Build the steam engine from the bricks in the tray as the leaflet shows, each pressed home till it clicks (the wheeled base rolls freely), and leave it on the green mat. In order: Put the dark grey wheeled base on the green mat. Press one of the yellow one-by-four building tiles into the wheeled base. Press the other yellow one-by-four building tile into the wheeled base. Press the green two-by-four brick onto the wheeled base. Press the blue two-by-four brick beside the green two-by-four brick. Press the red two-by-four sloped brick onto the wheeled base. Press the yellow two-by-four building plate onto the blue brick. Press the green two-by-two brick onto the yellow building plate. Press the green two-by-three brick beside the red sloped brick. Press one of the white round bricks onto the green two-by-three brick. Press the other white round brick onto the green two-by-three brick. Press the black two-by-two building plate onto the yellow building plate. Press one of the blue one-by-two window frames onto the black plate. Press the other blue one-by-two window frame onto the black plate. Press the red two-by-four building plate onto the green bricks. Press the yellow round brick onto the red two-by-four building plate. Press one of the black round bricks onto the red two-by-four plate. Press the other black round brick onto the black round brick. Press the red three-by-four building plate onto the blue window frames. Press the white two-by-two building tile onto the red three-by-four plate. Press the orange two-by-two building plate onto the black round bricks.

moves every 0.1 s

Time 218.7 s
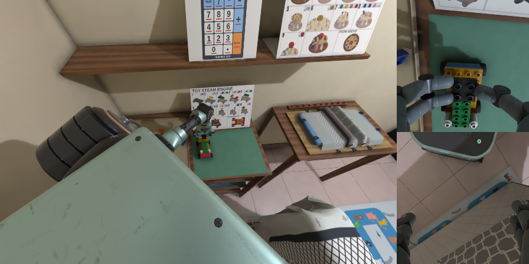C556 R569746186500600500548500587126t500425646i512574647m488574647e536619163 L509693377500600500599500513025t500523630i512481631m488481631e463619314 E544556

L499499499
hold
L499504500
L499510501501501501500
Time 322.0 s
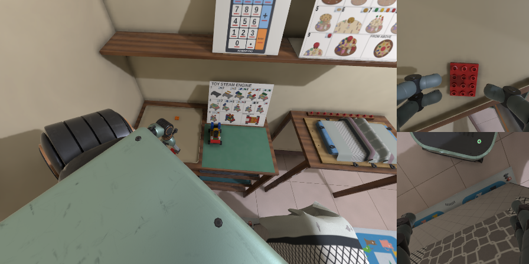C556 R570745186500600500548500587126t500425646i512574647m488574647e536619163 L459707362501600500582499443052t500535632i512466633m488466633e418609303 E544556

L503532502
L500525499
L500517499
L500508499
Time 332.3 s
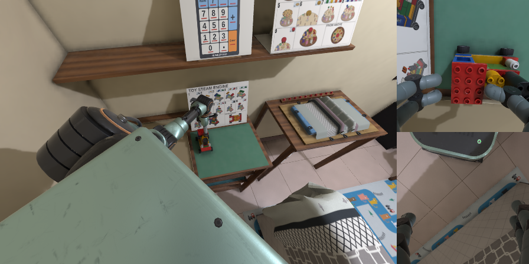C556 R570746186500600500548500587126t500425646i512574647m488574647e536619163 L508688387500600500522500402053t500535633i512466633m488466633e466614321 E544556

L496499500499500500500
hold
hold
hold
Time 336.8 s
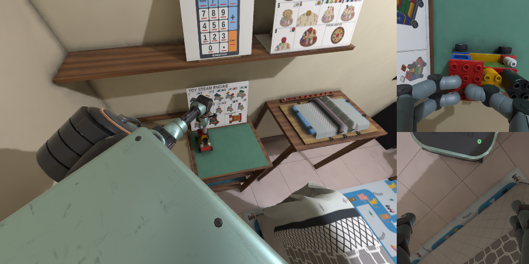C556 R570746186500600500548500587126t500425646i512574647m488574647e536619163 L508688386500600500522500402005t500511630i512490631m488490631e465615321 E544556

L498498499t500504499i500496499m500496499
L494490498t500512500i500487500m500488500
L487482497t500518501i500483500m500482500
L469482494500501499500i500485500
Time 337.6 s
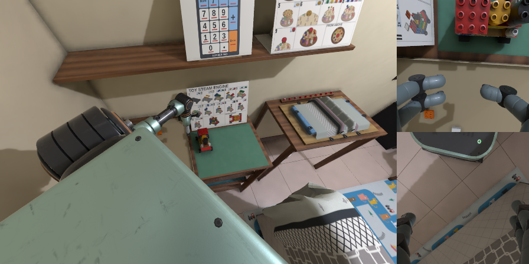C556 R570745186500600500548500587126t500425646i512574647m488574647e536619163 L484681382500600501520501402042t500530631i512471631m488471631e437612318 E544556

L437500490499502500500
L437500489
L436501489500502500500
L436503490
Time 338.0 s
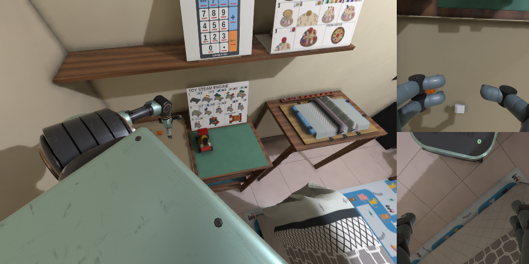C556 R570745186500600500548500587126t500425646i512574647m488574647e536619163 L458682378500600501518501402042t500530630i512471631m488471631e413597318 E544556

L437505490500502500500
L438508490
L440512490499502500500
L446518491
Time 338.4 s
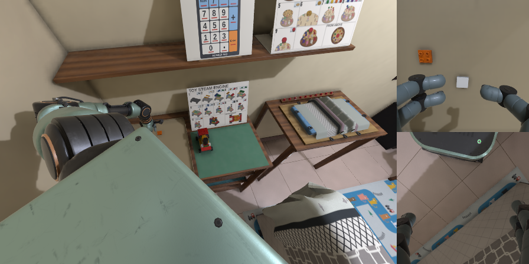C556 R570745186500600500548500587126t500425646i512574647m488574647e537619163 L429687374500600500515500401042t500530630i512471631m488471631e401578320 E544556

L455524493500501500500
L470525494
L484523496
L495514498
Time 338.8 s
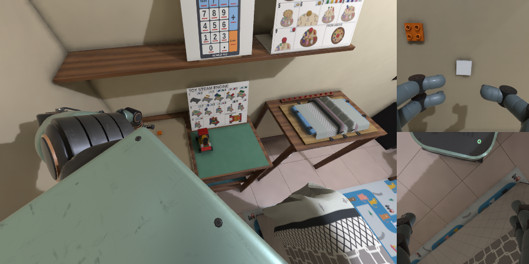C556 R570745186501600500548500587126t500425646i512574647m488574647e537619163 L419697372501600500515500401042t500530630i512471631m488471631e401584315 E544556

hold
hold
L501499499
hold
hold
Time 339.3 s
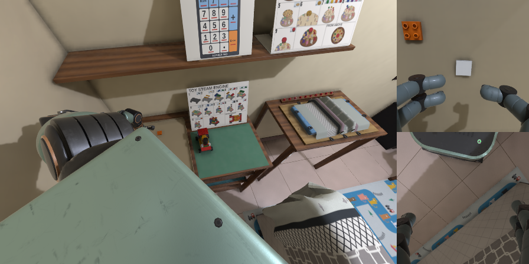C556 R570745186500600500548500587126t500425646i512574647m488574647e537619163 L418697372500600500514500401042t500530630i512471631m488471631e402586314 E544556

L501499499
hold
hold
L501499499
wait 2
L501510500
L501523500
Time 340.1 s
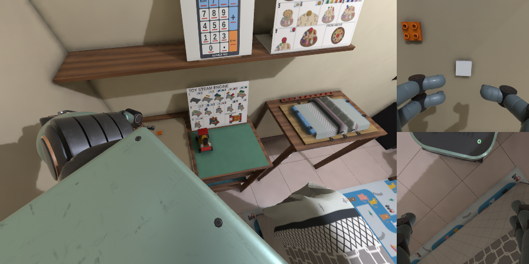C556 R570745186500600500548500587126t500425646i512574647m488574647e537619163 L418699372500600500514500401042t500530630i512471631m488471631e403588314 E544556

L501535499
L501538499
L501534499
L501524499
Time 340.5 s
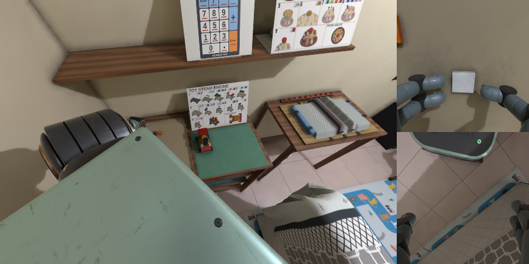C556 R570745186500600500548500587126t500425646i512574647m488574647e537619163 L419713372501600500515500401042t500530630i512471631m488471631e415602312 E544556

L500512499
L500504499
hold
hold
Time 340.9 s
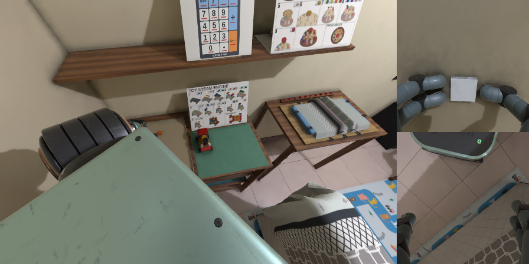C556 R570746186500600500548500587126t500425646i512574647m488574647e536619163 L419717372500600500514500401041t500530630i512472630m488471630e418605313 E544556

Lt500495500i500504500m500504500
Li500505500
Lm500505500
Lt500497500i500505500m500505500
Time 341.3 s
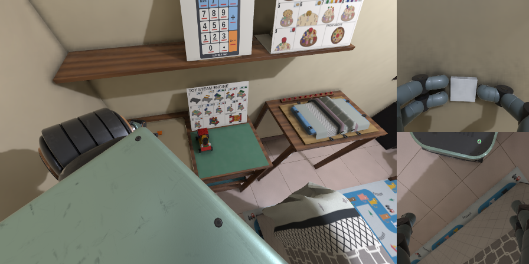C556 R570746186500600500548500587126t500425646i512574647m488574647e536619163 L419717372500600500514500401034t500526629i512476630m488475630e418605313 E544556

Li500505500
Lt500498500m500504500
Lt500502500i500501500m500504500
Lt500500499m500501500
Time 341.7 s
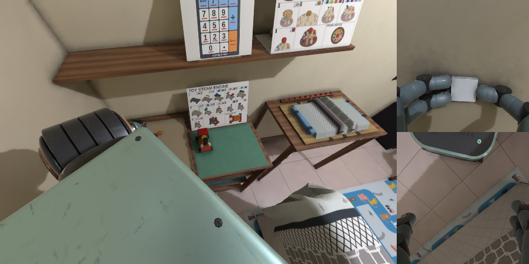C556 R570746186500600500548500587126t500425646i512574647m488574647e536619163 L419717372500600500514500401029t500525629i512479630m488479630e418605313 E544556

Lt500497498i500503499m500502499
Lt500493497i500505498m500503498
L500499499t500493498i500506498m500504498
L501496499t500492498i500506498m500506498
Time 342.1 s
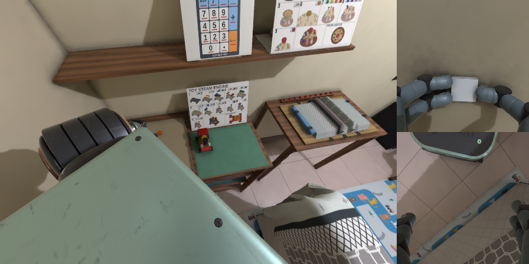C556 R570746186500600500548500587126t500425646i512574647m488574647e537619163 L419717372500600500514500401027t500524628i512480630m488480630e418605313 E544556

L501492500
L500483501i500507498
L501472501t500492497m500506498
L504455502500499500500
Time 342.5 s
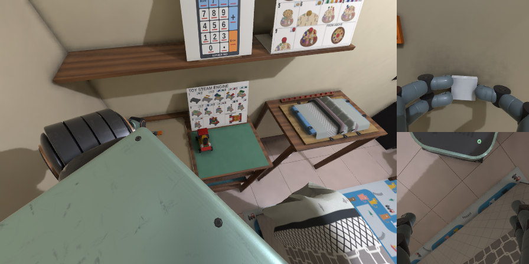C556 R570745186500600500548500587126t500425646i512574647m488574647e537619163 L419712372500600500514500401026t500523629i512481630m488480630e412600312 E544556

L509443503
L519439506
L529440509500499499500
L539447511
